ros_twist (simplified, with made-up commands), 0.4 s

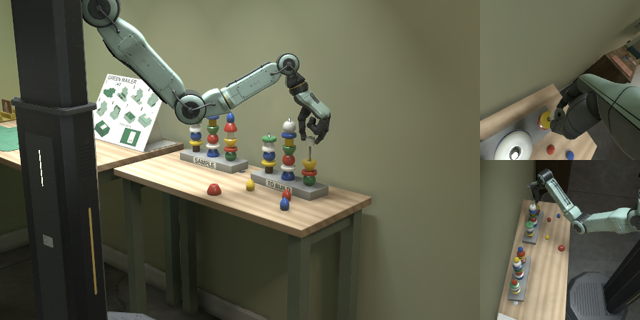R 547 -468 201, -1 20 -98, 34 -92 -19, 14, tips 20 33 148, 21 78 150, 8 54 76, -13 52 67. Camera -1237 -1545 738, 76 59 -28, 61 -79 0

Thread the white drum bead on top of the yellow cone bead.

twist: {linear: {x: 0.000, y: -0.001, z: -0.117}, angular: {x: 0.00, y: 0.00, z: 0.00}}
gripper: {position: 0.000}
thumb: {thumb_x: 0.000, thumb_y: 0.000, thumb_z: 0.000}
index: {index_x: 0.000, index_y: 0.000, index_z: 0.000}
middle: {middle_x: 0.000, middle_y: 0.000, middle_z: 0.000}
ring: {ring_x: 0.000, ring_y: 0.000, ring_z: 0.000}
